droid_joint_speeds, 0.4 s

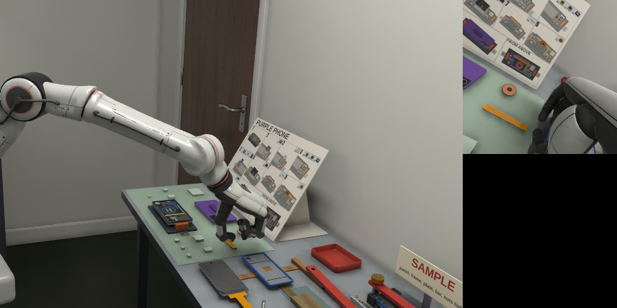R joints 41 31 79 16 47 -53, 667 -397 818, 1 7 -100, 96 -26 -1, 5, tips 25 47 155, 26 86 156, 9 62 105, -14 57 94, -30 56 85. Torso joints 308. Base. Camera -102 -1286 1395, 61 75 -28, 79 -61 8

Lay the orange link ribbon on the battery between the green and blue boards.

[0.01, 0.03, 0.02, 0.05, -0.05, -0.03, 0.96, 0.000, 0.000, 0.000, 0.000, 0.000, 0.000, 0.000, 0.000, 0.000, 0.000, 0.000, 0.000, 0.000, 0.000, 0.000, 0.000, 0.000, 0.000, 0.000]
